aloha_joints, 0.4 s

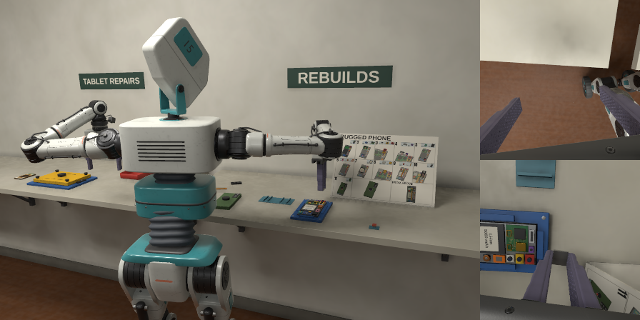R joints 70 81 -68 91 -93 92 -64, 416 -517 67, 0 -1 -100, 96 -29 0, 23. L joints 135 98 -107 129 104 -115 35, 269 410 179, 0 0 -100, 0 -100 0, 128. Torso joints 385. Base. Camera -1305 -526 616, 95 20 -24, 20 -98 -4
[2.348, 1.709, -1.864, 2.259, 1.811, -2.000, 0.617, 1.00, 1.221, 1.410, -1.182, 1.585, -1.631, 1.614, -1.110, 0.18, 0.385, 0.000, 0.000, 0.000]

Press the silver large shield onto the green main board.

[2.348, 1.709, -1.865, 2.258, 1.811, -1.999, 0.617, 1.00, 1.165, 1.548, -1.196, 1.832, -1.591, 1.544, -1.053, 0.12, 0.385, 0.000, 0.000, 0.000]
